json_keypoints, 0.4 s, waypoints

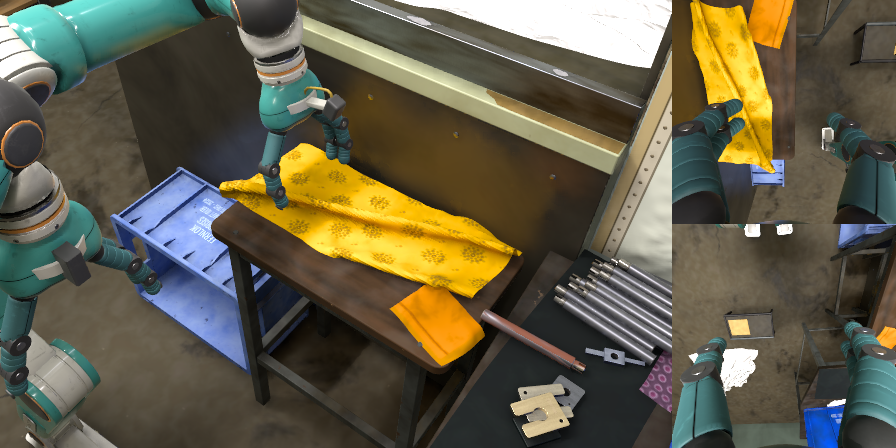R 432 80 256, 0 0 -100, 0 100 0, 126, tips 0 -75 146, 12 74 147, -12 74 147. L 416 437 181, 22 3 -98, -6 -100 -4, 94, tips 0 58 146, 12 -53 147, -12 -53 147. Camera 839 -62 778, -42 54 -73, 80 60 0
{"right": {"points": [431.7, 79.9, 376.5, 431.8, 6.8, 256.5, 431.9, 152.9, 256.4], "thumb": [0.0, -74.9, 145.6], "index": [11.5, 73.6, 146.7], "middle": [-11.5, 73.6, 146.7]}, "left": {"points": [389.4, 434.2, 298.4, 412.2, 380.6, 179.1, 419.2, 493.9, 183.6], "thumb": [0.0, 57.7, 146.0], "index": [11.5, -53.0, 146.9], "middle": [-11.5, -53.0, 146.9]}}

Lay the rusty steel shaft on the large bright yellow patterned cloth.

{"right": {"points": [431.8, 80.0, 376.3, 431.8, 6.9, 256.3, 431.9, 153.0, 256.2]}, "left": {"points": [449.8, 452.0, 259.0, 496.9, 411.8, 147.2, 507.5, 498.7, 154.9], "thumb": [0.0, 46.5, 146.0], "index": [11.5, -35.8, 146.9], "middle": [-11.5, -35.8, 146.9]}}
